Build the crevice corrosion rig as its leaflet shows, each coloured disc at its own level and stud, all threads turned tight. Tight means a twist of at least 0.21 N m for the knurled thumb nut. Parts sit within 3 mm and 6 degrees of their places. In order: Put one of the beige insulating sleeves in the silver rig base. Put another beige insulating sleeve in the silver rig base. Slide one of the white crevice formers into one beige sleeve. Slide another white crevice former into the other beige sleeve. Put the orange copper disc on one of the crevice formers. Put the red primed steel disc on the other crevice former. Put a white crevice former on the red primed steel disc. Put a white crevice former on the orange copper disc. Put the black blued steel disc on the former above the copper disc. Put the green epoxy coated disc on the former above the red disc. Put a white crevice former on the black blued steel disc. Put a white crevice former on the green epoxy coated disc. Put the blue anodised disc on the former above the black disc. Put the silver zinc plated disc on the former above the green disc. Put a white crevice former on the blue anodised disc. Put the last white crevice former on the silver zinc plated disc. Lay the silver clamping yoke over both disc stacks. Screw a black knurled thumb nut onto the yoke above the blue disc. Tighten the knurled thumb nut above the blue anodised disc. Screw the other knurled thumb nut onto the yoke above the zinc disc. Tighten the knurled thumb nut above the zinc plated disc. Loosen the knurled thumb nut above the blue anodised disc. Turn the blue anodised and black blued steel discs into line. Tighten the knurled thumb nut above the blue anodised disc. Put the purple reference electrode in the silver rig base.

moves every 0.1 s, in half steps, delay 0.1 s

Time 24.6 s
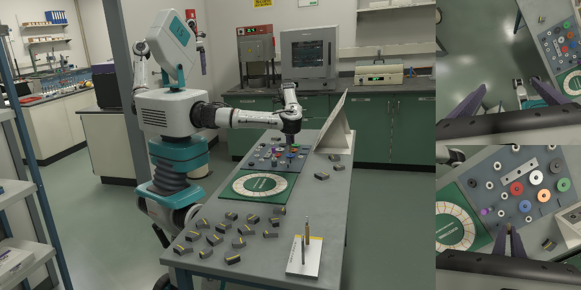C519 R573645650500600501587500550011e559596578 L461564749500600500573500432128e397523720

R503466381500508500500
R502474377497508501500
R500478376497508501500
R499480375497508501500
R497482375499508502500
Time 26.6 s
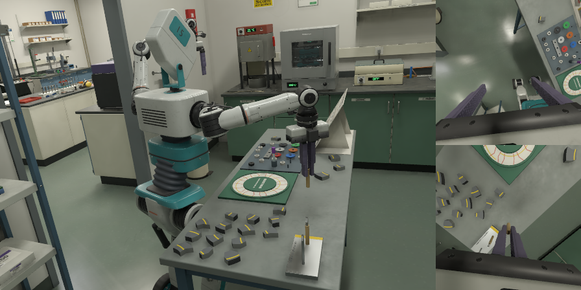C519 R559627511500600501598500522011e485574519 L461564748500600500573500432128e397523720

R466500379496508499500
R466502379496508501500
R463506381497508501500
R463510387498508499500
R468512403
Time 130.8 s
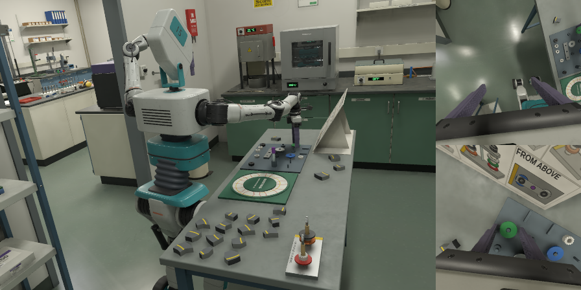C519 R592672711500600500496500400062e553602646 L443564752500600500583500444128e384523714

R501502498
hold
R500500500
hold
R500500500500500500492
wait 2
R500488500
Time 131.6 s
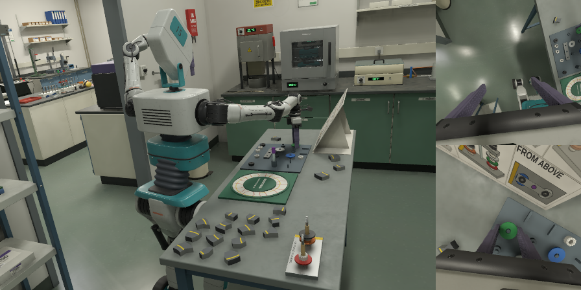C519 R592672711501600500496500400049e553603646 L443564752500600500583500444128e384523714

R500472500
R500450500
R501438492
R501440465
R503448434499498502500
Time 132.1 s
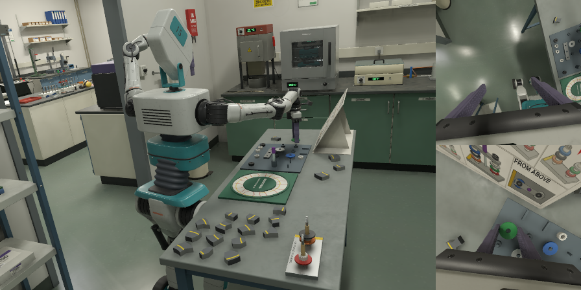C519 R592662710501600500496500400049e555599644 L443564752500600500583500444128e384523714

R502458404
R502464385499498502500
R500470376499496502500
R499474374
R499476374499498504500
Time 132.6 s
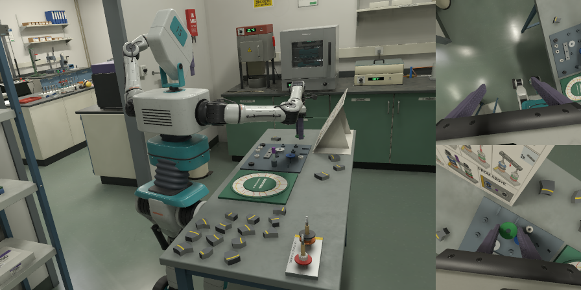C519 R592651684501600501498501400049e566598614 L443564752500600500583500444128e384523714

R499480374499498502500
R497482373499496502500
R497482373
R495484372497496503500
R495486374
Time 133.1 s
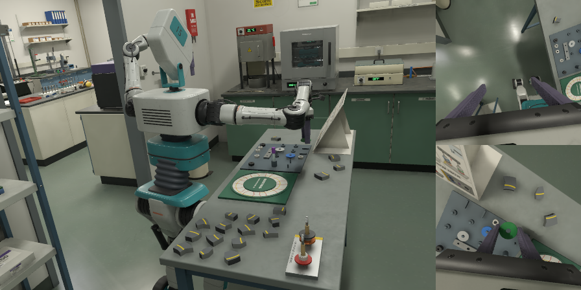C519 R592645649501600501501501400049e563593581 L443564752500600500583500444128e384523714

R495486374499498502500
R493486374500498500500
R491488373500496500500
R490488375e426458425
R490488375497498501500
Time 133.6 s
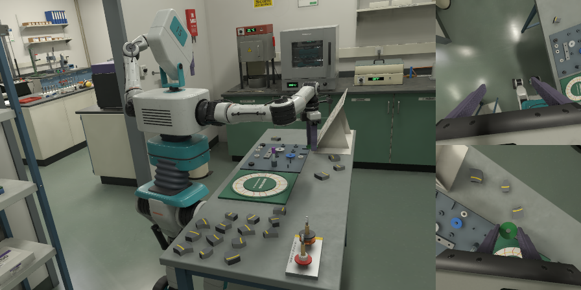C519 R590641611501600501504501400049e542577548 L443564752500600500583500444128e384523714

R490490375497498501500
R488490374499498502500
R488490374500496500500e423486458
R486492375e428496464
R484492375497498501500e435494473
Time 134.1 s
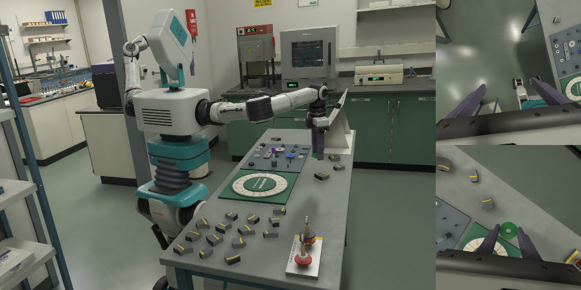C519 R586638576501600501507501400049e520572535 L443564752500600500583500444128e384523714

R484492375497498501500e442494479
R484494375498496499500e447500483
R482496374e454504485
R482496376498498499500
R482496376498498499500
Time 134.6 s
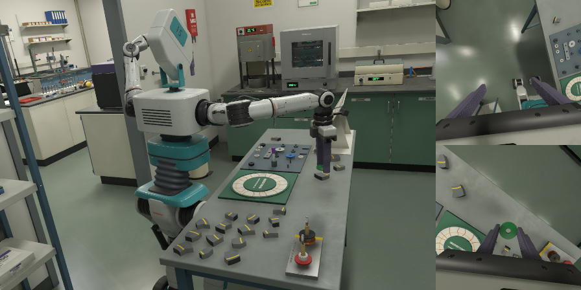C519 R582637545500600501509501400049e508572531 L443564752500600500583500444128e384523714

R480498376497496501500
R478500375e490510497
R477500377498498499500e497514497
R478502379498498499500
R479506384498496499500
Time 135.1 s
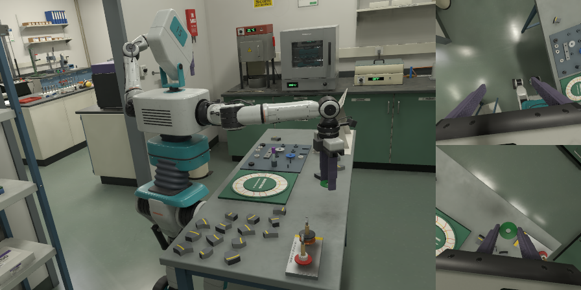C519 R575637507500600501512501401049e504574529 L443564752500600500583500444128e384523714

R480510399
R485512417
R491514442
R495516465
R499510483
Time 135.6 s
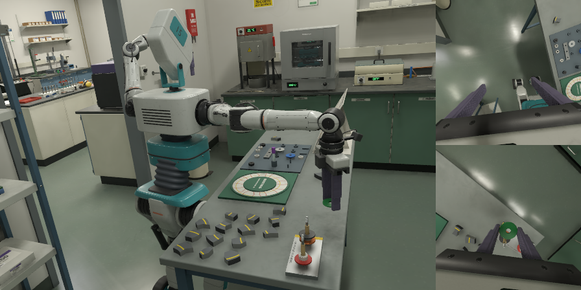C519 R570640484501600501513501401049e512577531 L443564752500600500583500444128e384523714

R501504496
R502502501
hold
hold
hold
B500500495
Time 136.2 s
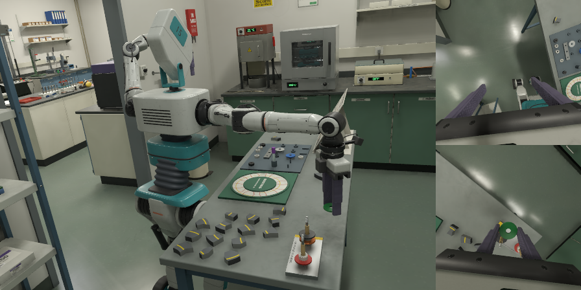C519 R570641483501600500513500401049e512578531 L443564752500600500583500444128e384523714

B500500481
R498500499 B500500463
R497500497 L503500499 B500500452
B500500451
B500500460
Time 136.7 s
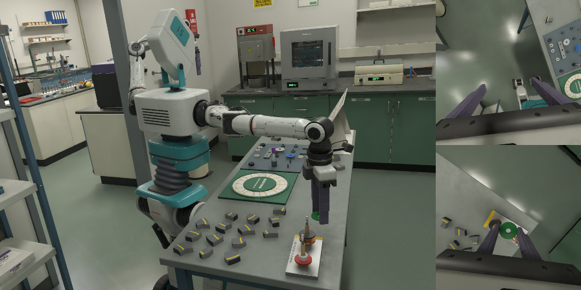C519 R555641470500600500503500400049e502578524 L455564751500600500577500436128e393523719

B500500478
hold
R503498503 L497500501
R501498503499500502500
R500500500
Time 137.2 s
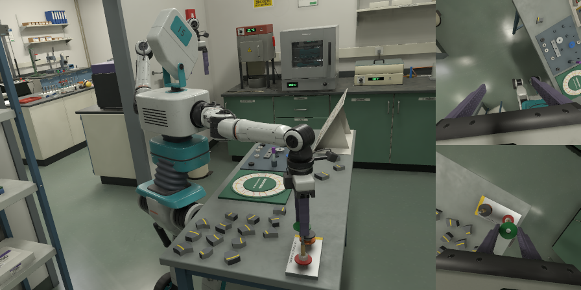C519 R543641461501600500496500400049e494577519 L464564749500600500572500431128e400523721

hold
hold
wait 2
R498502499
R498514499
R498524499
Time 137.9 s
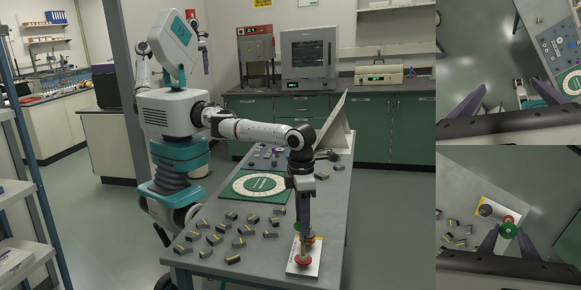C519 R543641461500600500496500400049e494578519 L465564749500600500572500431128e400523721

R498518499
hold
R500500500
hold
hold
R502508501
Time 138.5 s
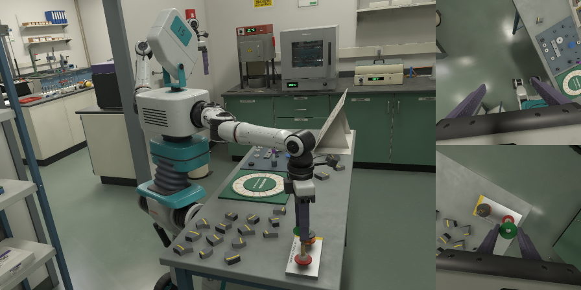C519 R542645461500600500496500400049e494579518 L464564749500600500572500431128e400523721

R504518501
R502526501497500501500
R500532500
R500546500500500500500
R500558500
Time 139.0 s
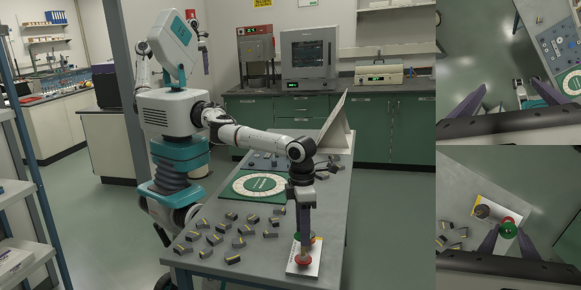C519 R543652461500600499496499400049e494583518 L464564749500600500572500431128e400523721

R500554500
R500542500
R500526500
R500514500
hold
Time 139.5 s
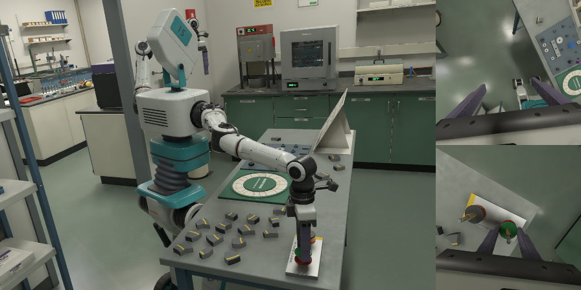C519 R543663461500600500496500400049e494588518 L465564749500600500572500431128e400523721

hold
hold
R500500500500500500513
hold
R500498500
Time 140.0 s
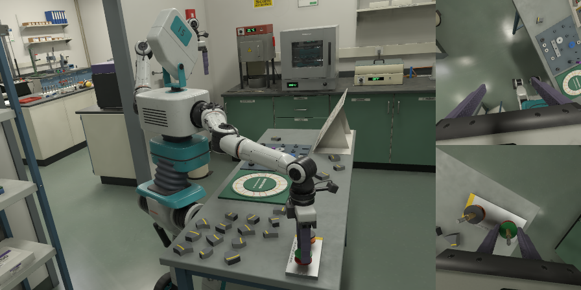C519 R543664461500600500496500400050e494589518 L465564749500600500572500431128e400523721

hold
hold
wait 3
R500486500
R500468500
R497444501
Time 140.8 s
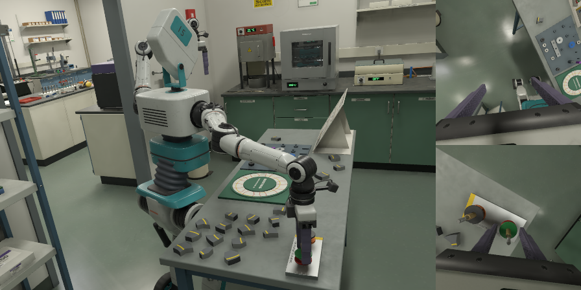C519 R543663461500600500496500400062e494588518 L465564749500600500572500431128e400523721

R501424504500500500476
R507418517
R517426537e482462503
R530440569e472470501
R541456600
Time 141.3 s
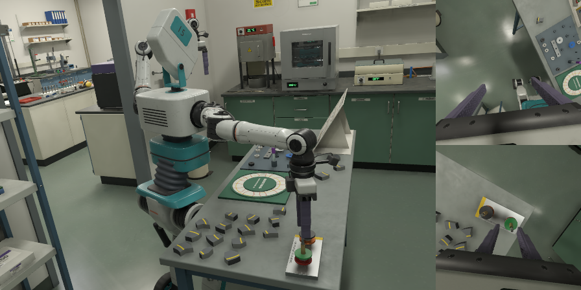C519 R545642467500600499496499400038e489576518 L464564749500600500572500431128e400523721

R545470614
R546482618503500499500
R547490621
R546494622e510494501
R544498624e521498501
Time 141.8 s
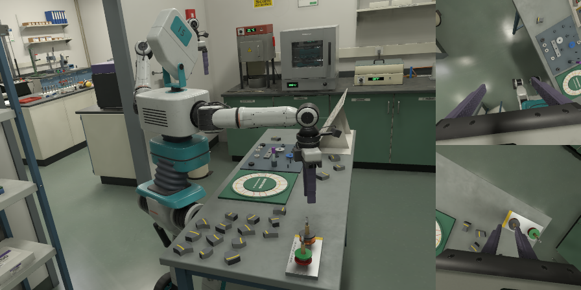C519 R558635498500600499496499400038e486570519 L464564749500600500572500431128e400523721

R542500623e527496502
R539502624e537496504
R539504626e547500505
R536506623
R534508622
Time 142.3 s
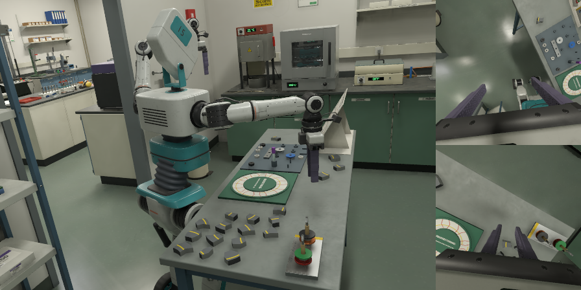C519 R568635529500600499496499400038e494569520 L464564749500600500572500431128e400523721

R531508624
R531510626e572512517
R529512625e577522521
R527514624
R522514625
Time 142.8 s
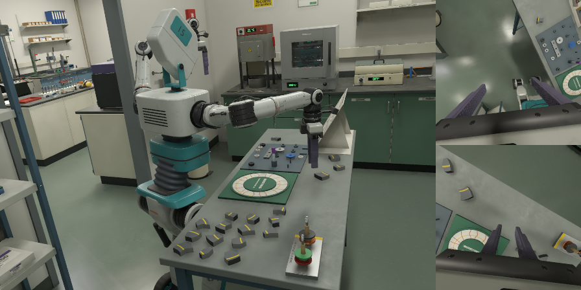C519 R578638567500600499496499400038e518572527 L465564749500600500572500431128e400523721

R522516625
R520516624
R518518624
R518520624
R516522625
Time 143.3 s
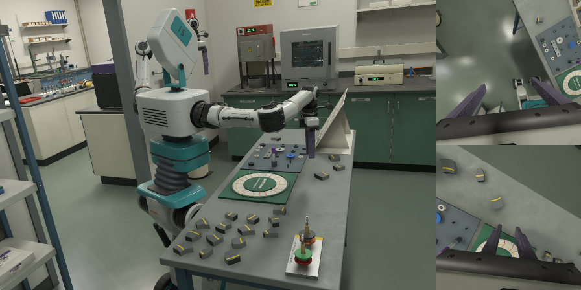C519 R583643602500600499496499400038e543586544 L465564749500600500572500431128e400523721

R513522626
R512524626e556546600
R510528625e546538605
R508530625503500499500
R505536620
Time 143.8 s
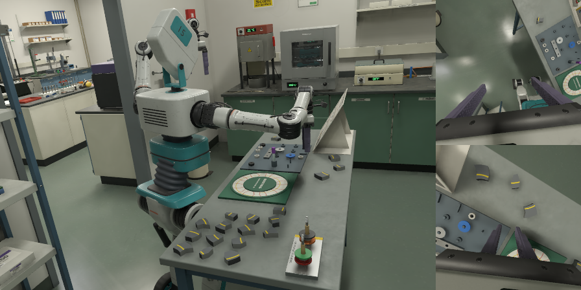C519 R587648633500600499496499400038e556598567 L465564749500600500572500431128e400523721

R505536615
R504540598
R502540577
R503536549
R501530528
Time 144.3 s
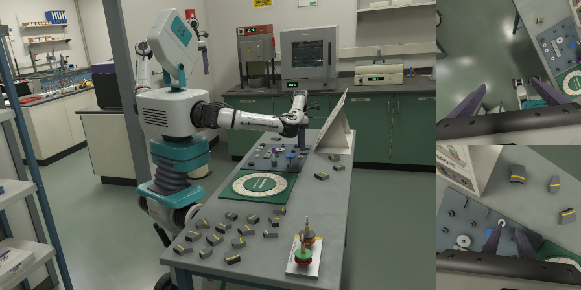C519 R588660663499600500496500400038e560606596 L465564749500600500572500431128e400523721

R501520511
R501510503
hold
hold
hold
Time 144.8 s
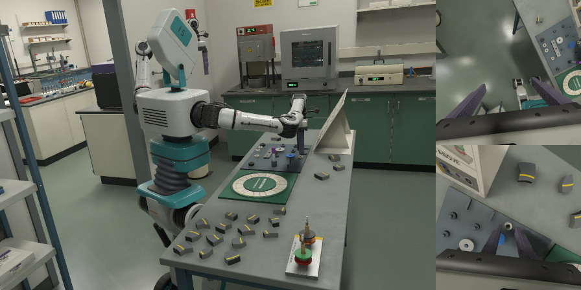C519 R588663666500600500496500400038e560607597 L465564749500600500572500431128e400523721

R500508500
R502516501
R502524501
R502526501
R500528500
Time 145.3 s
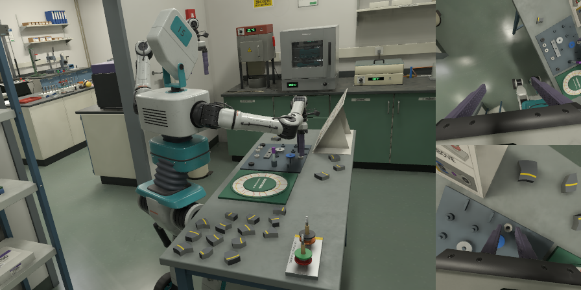C519 R588667666500600500496500400038e559608597 L465564749500600500572500431128e400523721

R500528500500500500483
R500518500
R500508500
hold
R500500500
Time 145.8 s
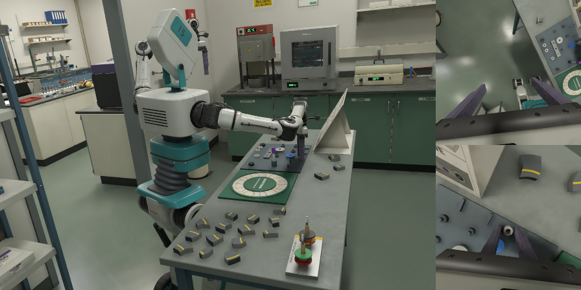C519 R588672666500600500496500400030e559610597 L464564749500600500572500431128e400523721

hold
hold
R500500500500500500494
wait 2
R500486500
R500470494
R500456468
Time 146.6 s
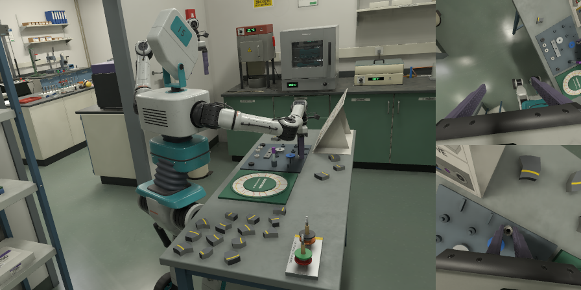C519 R588669665500600500496500400025e559609596 L465564749500600500572500431128e400523721

R496448440
R494448410500500500500
R492456388
R491462379
R489468379
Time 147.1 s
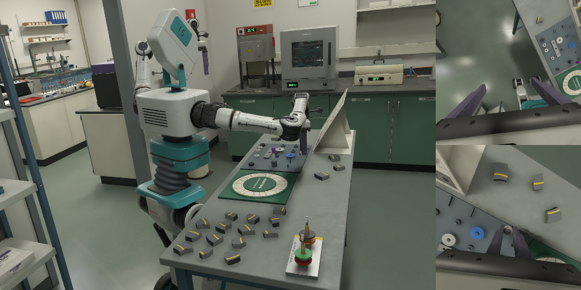C519 R587656640501600501496501400025e557602571 L465564749500600500572500431128e400523721

R487472378
R488474376
R486476375
R483478377
R482478376
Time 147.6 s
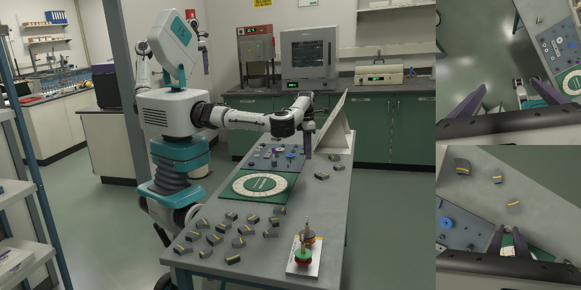C519 R583649606501600500496500400025e542585543 L465564749500600500572500431128e400523721

R480480376
R479480377e412438442
R477482377e409454449
R477484377e412462461
R475486376497500501500e416470468
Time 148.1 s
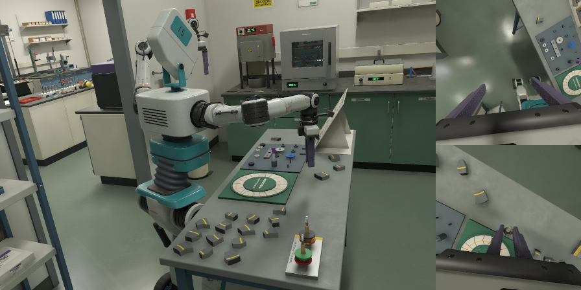C519 R577644572501600501496501400025e516569527 L464564749500600500572500431128e400523721

R473486377
R473486377
R471488377
R470490379e437498488
R468490378e444504490
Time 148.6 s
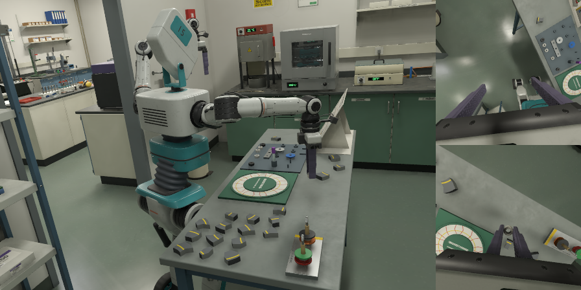C519 R569641541500600500496500400025e499565522 L464564749500600500572500431128e400523721

R466492379e451502495
R464494379e459506495
R464496379e468508496
R463498383e476510496
R463502387
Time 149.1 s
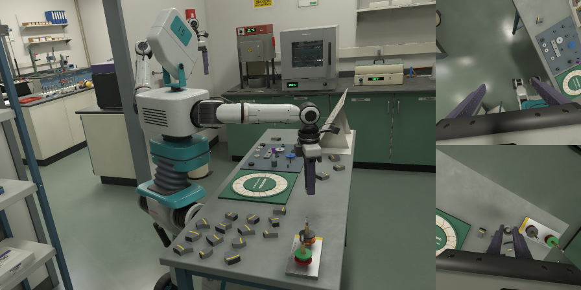C519 R559639507500600501496501400025e486567520 L464564749500600500572500431128e400523721

R467506401
R471510421
R480514445
R488516467
R495512484
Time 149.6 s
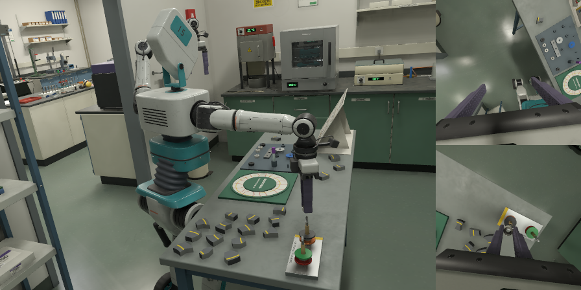C519 R551642486500600500496500400025e484570519 L464564749500600500572500431128e400523721

hold
hold
hold
hold
R502510501
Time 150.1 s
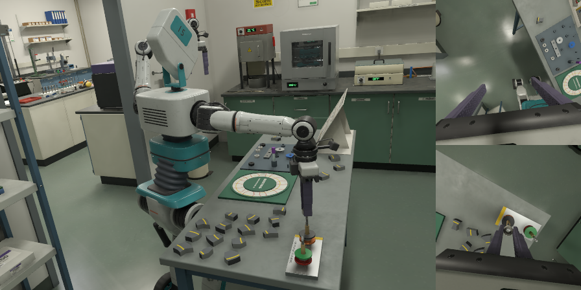C519 R551643484500600500496500400025e484571519 L465564749500600500572500431128e399523721

R504520501
R504526501
R500530500
R500542500
R502554501e504528495
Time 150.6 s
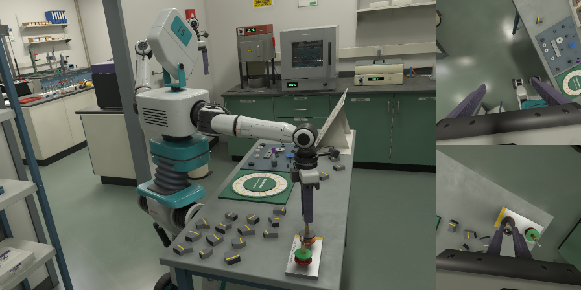C519 R551649484500600500496500400025e485573519 L465564749500600500572500431128e400523721

R500552500e499530496
R500542500
R500526500
R500512500
R500504500
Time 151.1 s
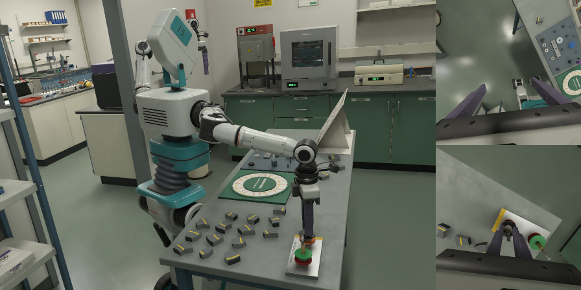C519 R552660485500600500496500400025e486579518 L465564749500600500572500431128e400522721

hold
hold
R500500500500500500513
hold
hold
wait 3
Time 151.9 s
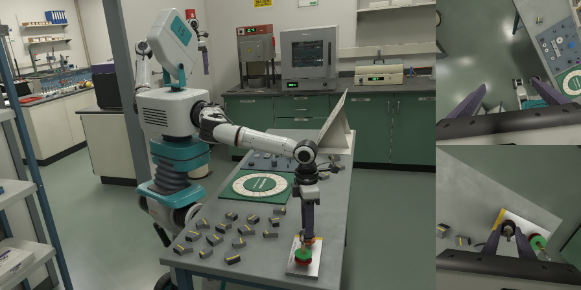C519 R552661485500600500496500400038e486579518 L464564749500600500572500431128e399522721

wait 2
R500486500502500501500
R500470500
R500450500
R499434502
R500438506
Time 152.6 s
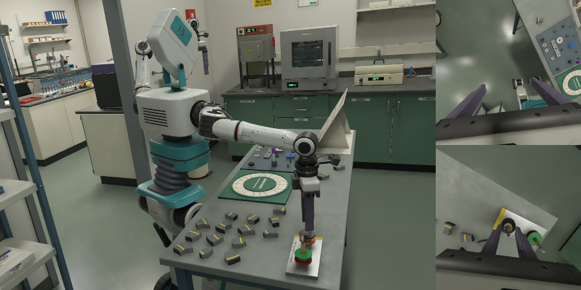C519 R552650485500600500496500400038e485574518 L465564749500600500572500431128e399522721

R505452516
R517466544e499484504
R527472572e501488503
R536478596
R537482611
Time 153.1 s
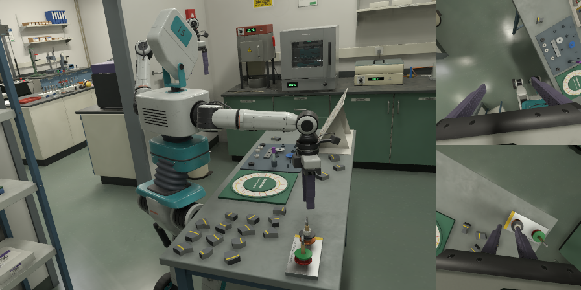C519 R557640500500600500496500400038e485569520 L464564749500600500572500431128e400523721

R537486619
R534488622
R529490623e528490505
R525492624e534496505
R522494625e542498505
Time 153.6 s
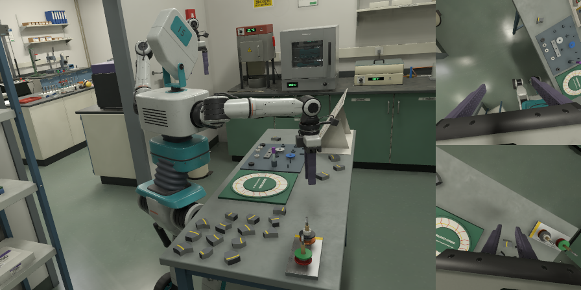C519 R566637530500600500496500400038e490564521 L464564749500600500572500431128e400523721

R518496626
R514496625
R510496625
R505498626
R501500626e573520520
